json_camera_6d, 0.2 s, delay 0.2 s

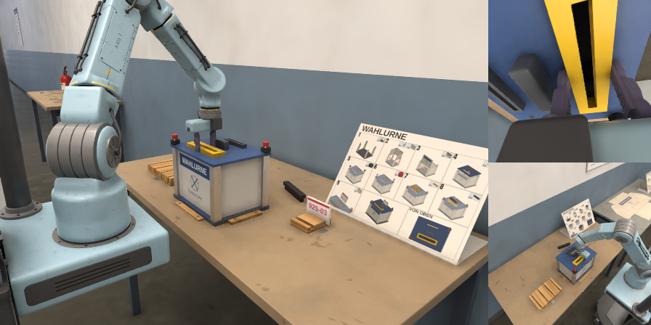R -105 -54 1113, -1 95 31, -80 18 -57, 43. Camera 1297, 1 -95 -31
{"arm": {"position": [-0.105, -0.054, 1.113], "rotation": [0.600, 0.249, -0.760, -0.800, 0.178, -0.573], "gripper": 0.043}}

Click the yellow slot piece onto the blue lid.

{"arm": {"position": [-0.105, -0.057, 1.113], "rotation": [0.600, 0.249, -0.760, -0.800, 0.178, -0.573], "gripper": 0.058}}
